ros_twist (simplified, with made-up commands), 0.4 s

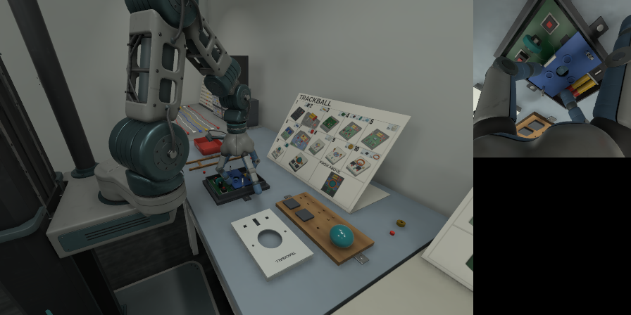R 383 -23 848, 1 -5 -100, 100 1 1, 52, tips 0 -36 157, 120 0 141, 0 35 157, -122 0 140. Base. Camera 122 -572 1224, 37 81 -45, 90 -43 -2

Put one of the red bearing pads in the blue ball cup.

twist: {linear: {x: 0.000, y: 0.000, z: 0.025}, angular: {x: 0.00, y: 0.00, z: 0.00}}
gripper: {position: 0.053}
thumb: {thumb_x: 0.000, thumb_y: 0.000, thumb_z: 0.000}
index: {index_x: 0.000, index_y: 0.000, index_z: 0.000}
middle: {middle_x: 0.000, middle_y: 0.000, middle_z: 0.000}
ring: {ring_x: -0.003, ring_y: 0.000, ring_z: -0.002}
cmd_vel: {linear: {x: 0.000, y: 0.000}, angular: {z: 0.000}}
